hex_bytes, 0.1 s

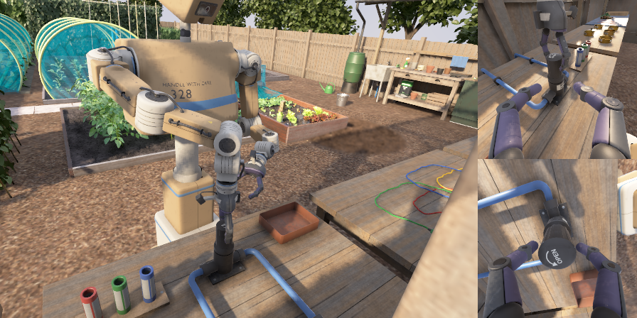R -10 566 659, 0 100 0, -24 0 97, 62, tips 0 -40 146, 0 39 146. L 42 524 805, -37 34 -87, -92 0 39, 52, tips 0 35 146, 0 -34 147. Base. Camera 730, 3 44 90, 100 -6 0

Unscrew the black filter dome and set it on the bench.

7FB8057F5802800AD181980080080080080080080080080080080080095E800800800800800800800800800
